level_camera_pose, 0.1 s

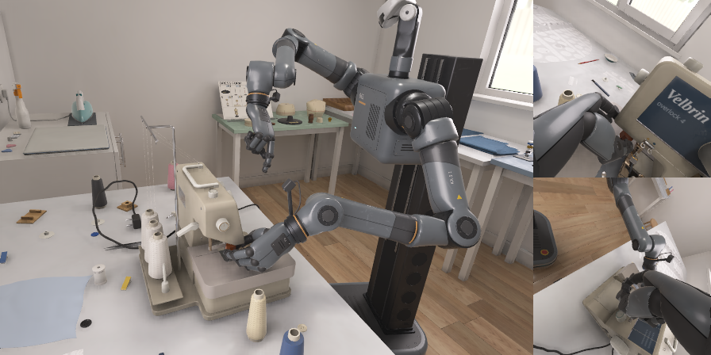R -25 312 911, -42 91 6, 52 30 -80, 0, tips 35 77 95, 30 110 121, 6 40 65, -13 38 60. L -47 450 646, -75 49 44, 37 -24 90, 7, tips 17 -28 123, 25 -59 124, 6 -45 63, -14 -43 56. Base. Camera 1312, 2 38 92, 100 -6 0
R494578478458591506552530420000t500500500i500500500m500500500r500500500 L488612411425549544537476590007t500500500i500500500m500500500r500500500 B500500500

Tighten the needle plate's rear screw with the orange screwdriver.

Ri500499500 L488613411425549544537476590000t504476492i498523489
